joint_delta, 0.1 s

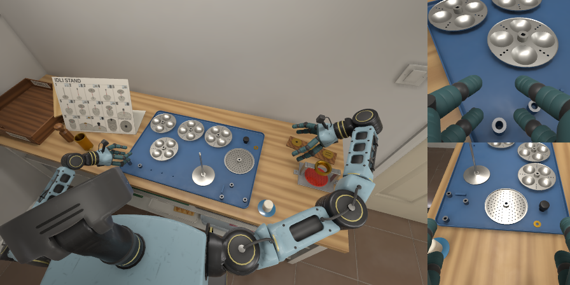R joints 93 73 -82 50 134 -106 -2, 472 -469 256, 13 75 -65, 98 -17 0, 112, tips 19 -66 131, 19 66 131, -19 66 131, -19 -66 131. L joints -7 52 6 111 83 -56 53, 506 282 87, 57 -55 -60, -70 -72 -1, 30, tips 19 23 131, 19 -23 131, -19 -23 131, -19 23 131. Torso joints 680. Base. Camera -13 -201 892, 60 6 -80, 6 -100 -4

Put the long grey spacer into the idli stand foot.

Ri500500500m500500500 L495495497495498506491501t500500500i500500500m500500500r500500500 B500500500
